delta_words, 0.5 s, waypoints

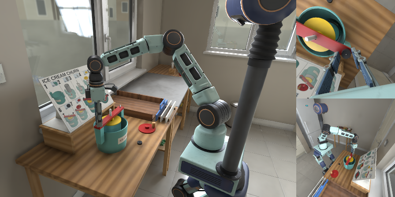R -222 470 785, -1 100 0, 37 1 -93, 39. Base. Camera 687, 2 40 92, 100 -4 0

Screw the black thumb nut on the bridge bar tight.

R right 1 down 1 near 1 ccw 64 tipright 1 B500500500
